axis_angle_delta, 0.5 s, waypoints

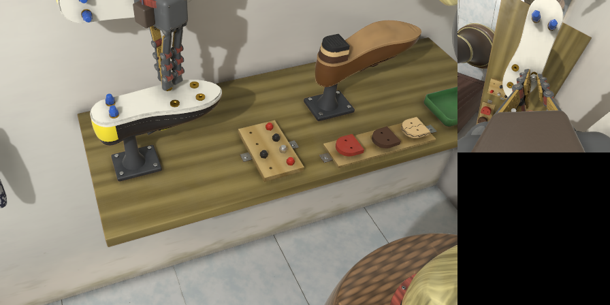R 675 143 200, -1 0 -100, 95 31 0, 14. Camera -60 391 787, 61 -32 -72, -45 -89 1

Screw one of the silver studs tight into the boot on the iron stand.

position: 0.0 0.0 -0.7; rotation: 0.18 -0.98 -0.02 0.2; gripper: 0.9
